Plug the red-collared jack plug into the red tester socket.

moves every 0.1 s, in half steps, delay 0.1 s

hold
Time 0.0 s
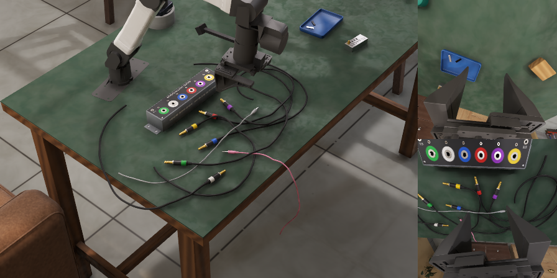C543 R507779605499600501549500587075 L578781734498600500549500587075

hold
R497502499501500502485
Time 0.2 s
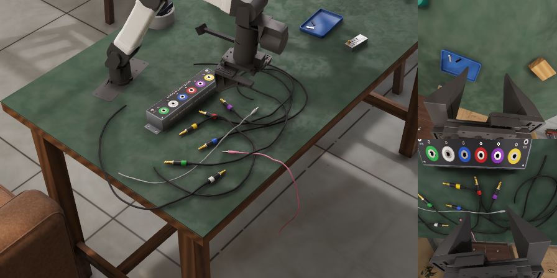C543 R507779605499600501549500587075 L578781734498600500549500587075

R489506497504498507500
R478516496510498515485
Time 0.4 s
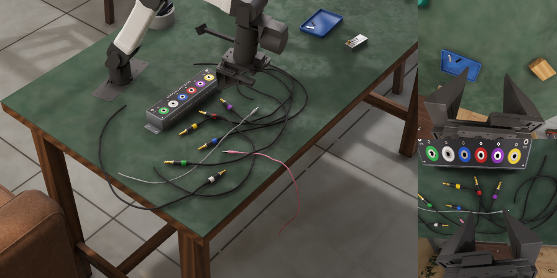C543 R506779604498600502548500587060 L578781734498600500549500587075

R464544492515498524500
R454570490518498531500
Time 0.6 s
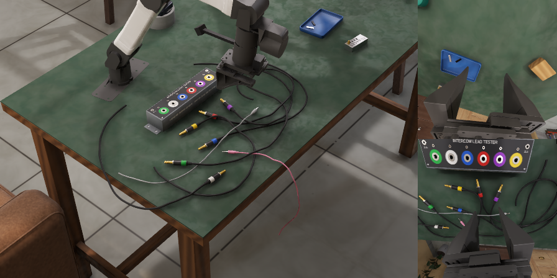C543 R504782604492600505548499588045 L578781734498600500549500587075

R453586493520496535500
R458582497520496535500
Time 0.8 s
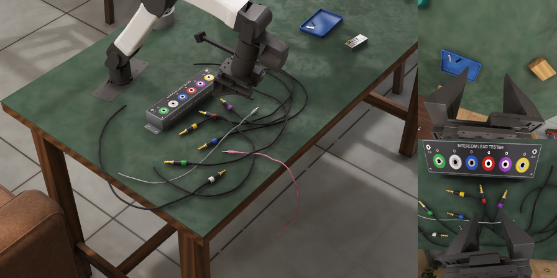C543 R500789603483598511547499588045 L578781734498600500549500587075

R470558500515498524500
R482530500509500513497
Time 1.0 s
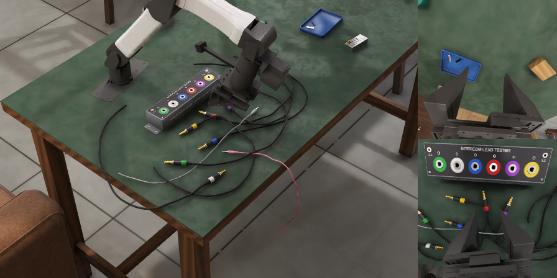C543 R498795603475596515547498588045 L578781734498600500549500587075

R489508501504500507497
hold
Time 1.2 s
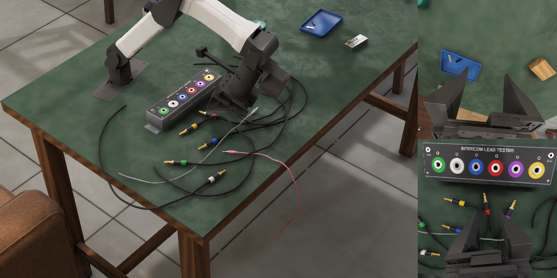C543 R497796603473595516547498588042 L578781734498600500549500587075

hold
R487516500504502507481
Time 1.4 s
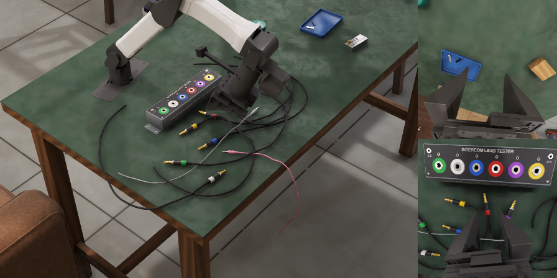C543 R497796603473595516547498588042 L578781734498600500549500587075

R479528502506502511500
R475538504505502513500
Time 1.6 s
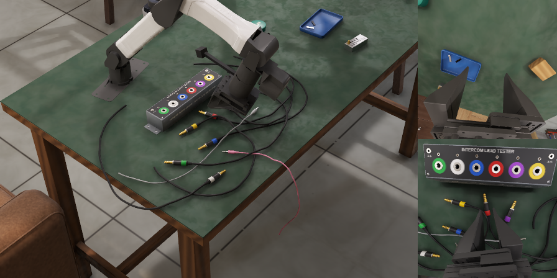C543 R496798603471594518547498588023 L578781734498600500549500587075

R479542504504502512500
R489540501
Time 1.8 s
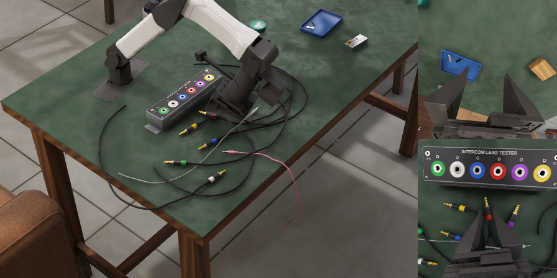C543 R494801603468593519548499588023 L578781734498600500549500587075

R495538498
R503534496
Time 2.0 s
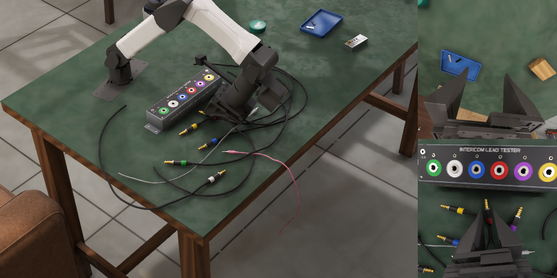C543 R493804603467592520548499588023 L578781734498600500549500587075

R508532494
R507528492
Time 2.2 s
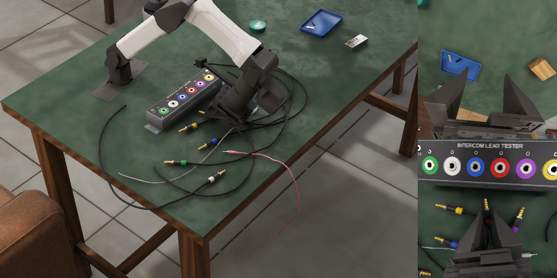C543 R494805603467592520548499588023 L578781734498600500549500587075

hold
hold
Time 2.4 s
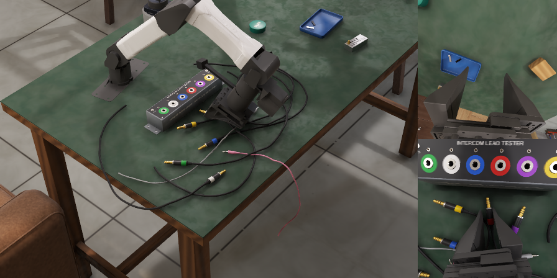C543 R494806603466592520548499588023 L578781734498600500549500587075

hold
hold
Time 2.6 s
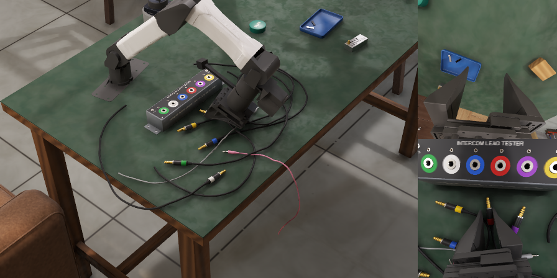C543 R494806603466592520548499588023 L578781734498600500549500587075

R511510499499500498495
R515502503500500500500
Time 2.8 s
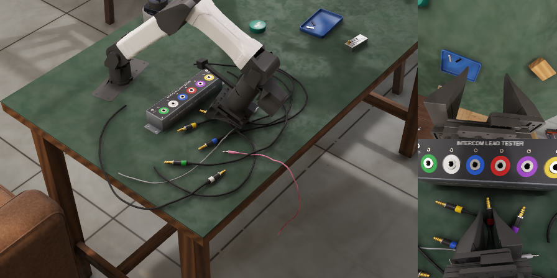C543 R494805603466592520548499588019 L578781734498600500549500587075

R513510500
R513520500499500498500
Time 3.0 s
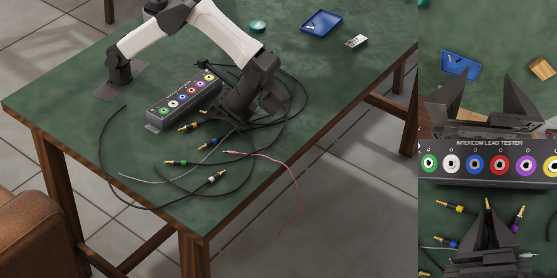C543 R495805604465591520548499588018 L578781734498600500549500587075

hold
R512516498497500495482
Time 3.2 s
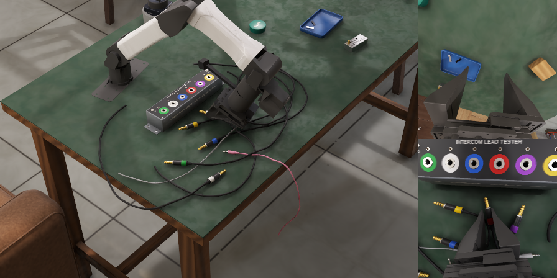C543 R495806604465591520548499588018 L578781734498600500549500587075

hold
hold
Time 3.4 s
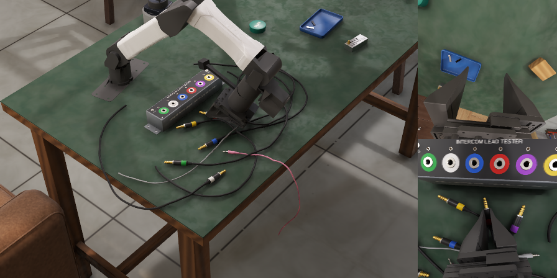C543 R495806603465592520548499588012 L578781734498600500549500587075

hold
hold
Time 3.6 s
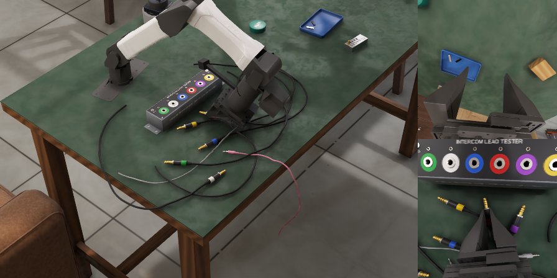C543 R495806603465591520548499588012 L578781734498600500549500587075

R511502499493504490500
R510488497485508485500
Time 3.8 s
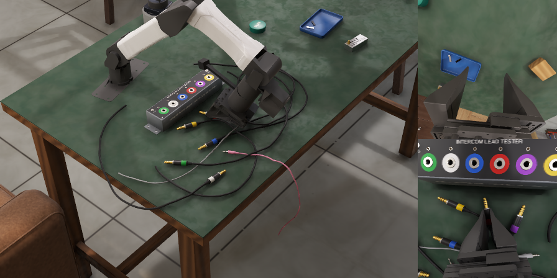C543 R495805603466592520548500588012 L578781734498600500549500587075

R509476500476510476500
R507464501471514470500
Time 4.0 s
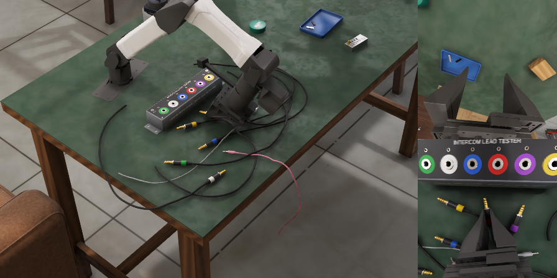C543 R495804603471594515551502586012 L578781734498600500549500587075

R499454503467516468500
R497448506465516468500
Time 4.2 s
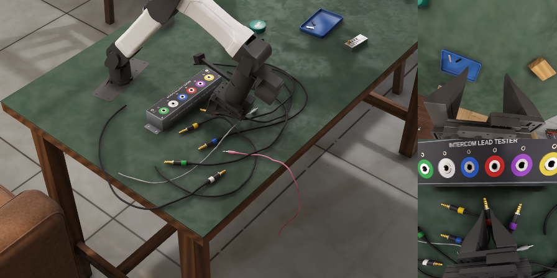C543 R495800604480598508555504583012 L578781734498600500549500587075

R493448508466516470500
R489448510466516470500
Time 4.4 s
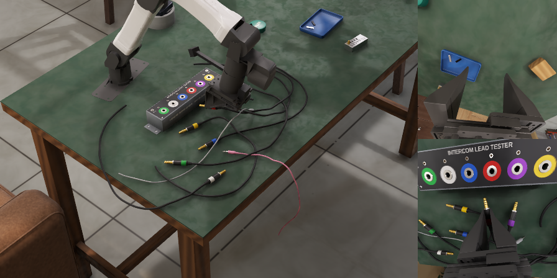C543 R495796604489599499559507580012 L578781734498600500549500587075

R488448511466518470500
R486450512466518470500
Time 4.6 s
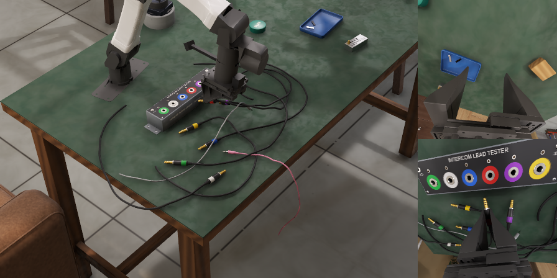C543 R494792605497599490564510576012 L578781734498600500549500587075

R487452514466518470500
R487456514466518470500
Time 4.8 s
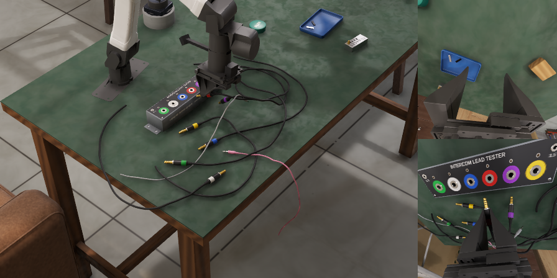C543 R493787607505598480569511572012 L578781734498600500549500587075

R488464515466518470500
R488470515466516470500
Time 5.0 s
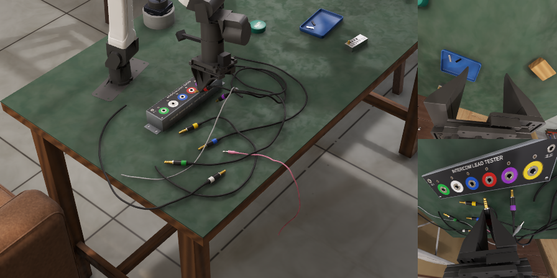C543 R491784608511595471573512567012 L578781734498600500549500587075

R486478516465516468500
R486484516465516468500
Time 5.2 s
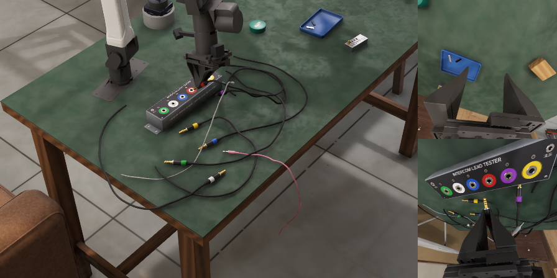C543 R490782610517591461577512562012 L578781734498600500549500587075

R488490515465518468500
R490492516465518468500
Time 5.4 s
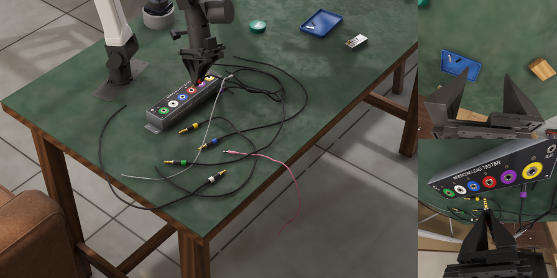C543 R488781612522585452581511557012 L578781734498600500549500587075

R490494516465518468500
R491494514465516468500
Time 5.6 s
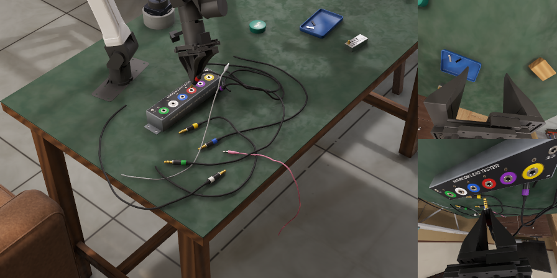C543 R487781613526577442585510552012 L578781734498600500549500587075

R493496513464516467500
R493496513465516468500
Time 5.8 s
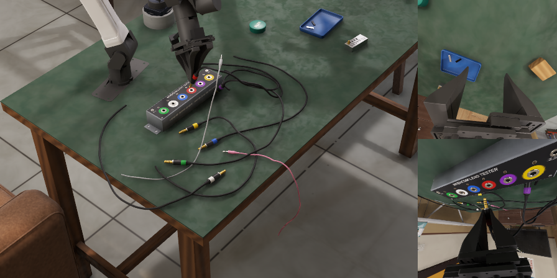C543 R486781614528571436587508548012 L578781734498600500549500587075

R493498513465516468500
R494496510467516468500
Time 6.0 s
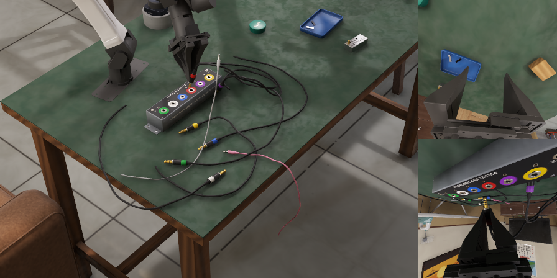C543 R485781616531560426591505542012 L578781734498600500549500587075

R497496508470514468500
R501496506474510473500
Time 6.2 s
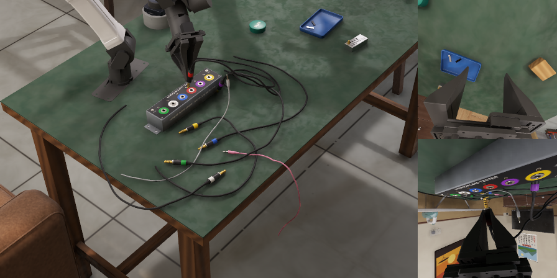C543 R483782617531551420593503537012 L578781734498600500549500587075

R506494503484506479500
hold
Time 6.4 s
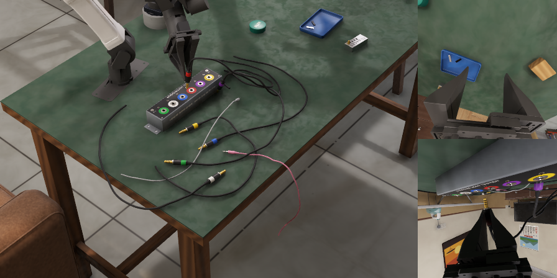C543 R482782617531545416594501535012 L578781734498600500549500587075

hold
hold
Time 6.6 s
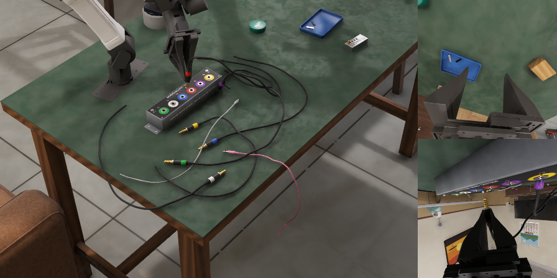C543 R483782617531544416594499534012 L578781734498600500549500587075

hold
hold
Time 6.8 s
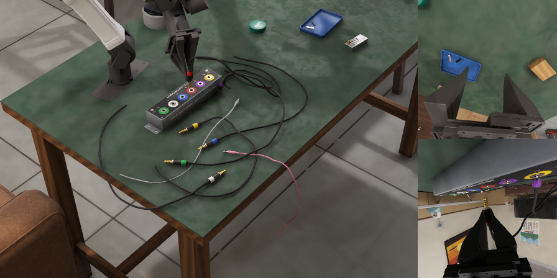C543 R483782618532544416594498534012 L578781734498600500549500587075

hold
hold
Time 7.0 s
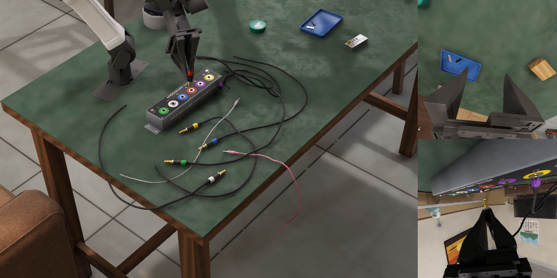C543 R483782618532544416594498535012 L578781734498600500549500587075

hold
hold
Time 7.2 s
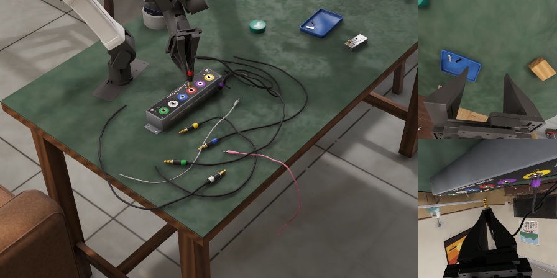C543 R483782618532544416594498535012 L578781734498600500549500587075

hold
hold
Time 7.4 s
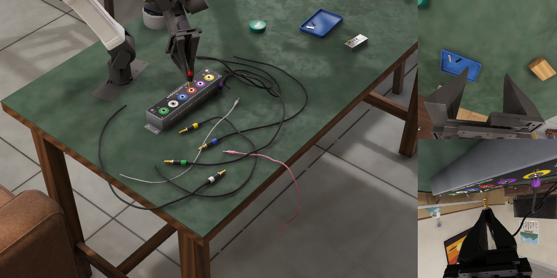C543 R483782618532544416594498535012 L578781734498600500549500587075

hold
hold
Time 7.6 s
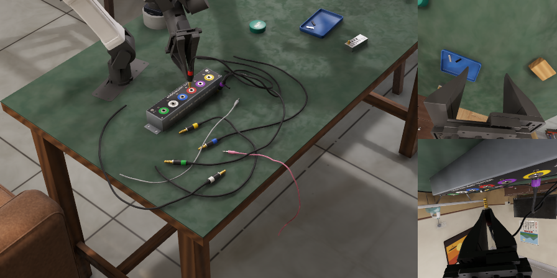C543 R483782618532544416594498535012 L578781734498600500549500587075

hold
hold
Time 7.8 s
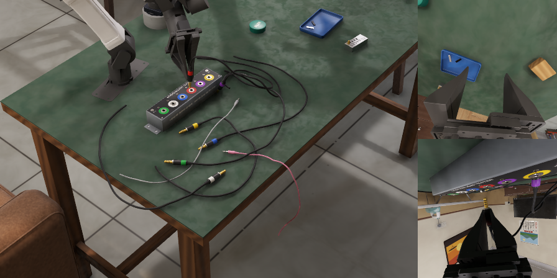C543 R483782618532544416594498535012 L578781734498600500549500587075

hold
hold
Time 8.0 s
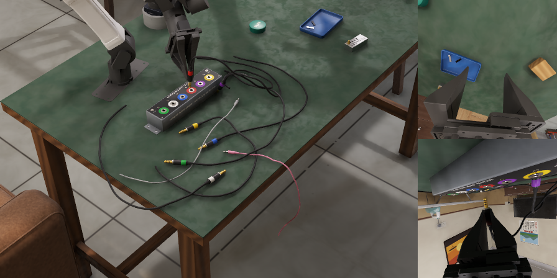C543 R483782618532544416594498535012 L578781734498600500549500587075

hold
hold
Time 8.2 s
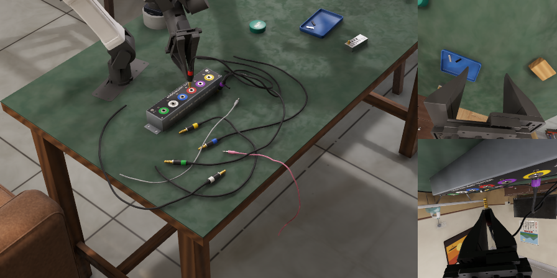C543 R483782618532544416594498535012 L578781734498600500549500587075

hold
hold
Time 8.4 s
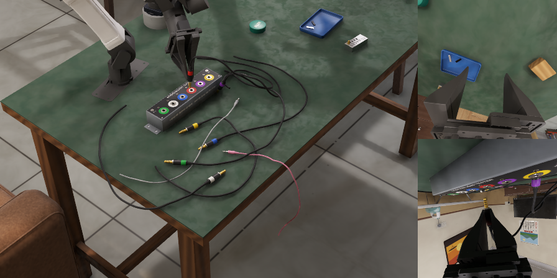C543 R483782618532544416594498535012 L578781734498600500549500587075

hold
hold
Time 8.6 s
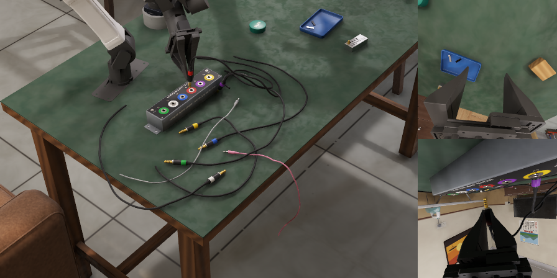C543 R483782618532544416594498535012 L578781734498600500549500587075

hold
hold
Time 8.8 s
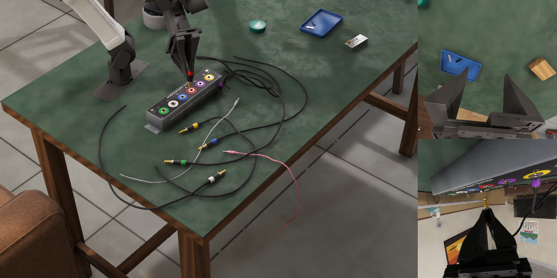C543 R483782618532544416594498535012 L578781734498600500549500587075

hold
hold
